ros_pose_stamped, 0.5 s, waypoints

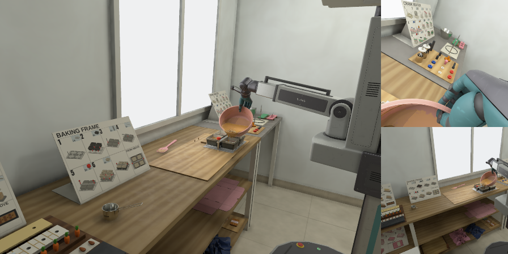R 706 -134 241, 21 3 -98, 22 -98 1, 2, tips 16 45 120, 21 61 121, 4 64 121, -12 60 117, -28 66 108. Base. Camera -222 1418 570, 64 -72 -25, -74 -67 4
pose: {position: {x: 0.7061, y: -0.1344, z: 0.2414}, orientation: {x: -0.988, y: -0.111, z: -0.109, w: 0.005}}
gripper: {position: 0.0023}
thumb: {thumb_x: 0.0159, thumb_y: 0.0450, thumb_z: 0.1196}
index: {index_x: 0.0212, index_y: 0.0609, index_z: 0.1212}
middle: {middle_x: 0.0042, middle_y: 0.0638, middle_z: 0.1213}
ring: {ring_x: -0.0116, ring_y: 0.0603, ring_z: 0.1169}
little: {little_x: -0.0279, little_y: 0.0658, little_z: 0.1077}
base: {forward: 0.0000, left: 0.0000, turn_left: 0.000}

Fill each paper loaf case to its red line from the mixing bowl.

pose: {position: {x: 0.7049, y: -0.1327, z: 0.2456}, orientation: {x: -0.988, y: -0.111, z: -0.108, w: 0.007}}
gripper: {position: 0.0000}
thumb: {thumb_x: 0.0200, thumb_y: 0.0644, thumb_z: 0.1094}
index: {index_x: 0.0204, index_y: 0.0473, index_z: 0.1162}
middle: {middle_x: 0.0041, middle_y: 0.0544, middle_z: 0.1172}
ring: {ring_x: -0.0112, ring_y: 0.0557, ring_z: 0.1152}
little: {little_x: -0.0278, little_y: 0.0658, little_z: 0.1077}
base: {forward: 0.0000, left: -0.0002, turn_left: 0.000}
